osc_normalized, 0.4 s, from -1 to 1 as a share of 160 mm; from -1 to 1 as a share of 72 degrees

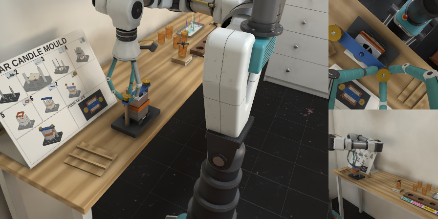R 360 -29 137, 0 0 -100, -20 98 0, 22, tips 0 -18 199, 16 8 199, -15 8 199. Base. Camera -131 678 718, 36 -72 -59, -87 -49 6

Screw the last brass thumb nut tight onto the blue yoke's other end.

[-0.006, 0.001, 0.000, 0.001, 0.001, 0.330, 0.71, 0.000, -0.065, 0.012, 0.076, 0.033, 0.022, -0.068, 0.046, 0.024, 0.000, 0.000, 0.000]
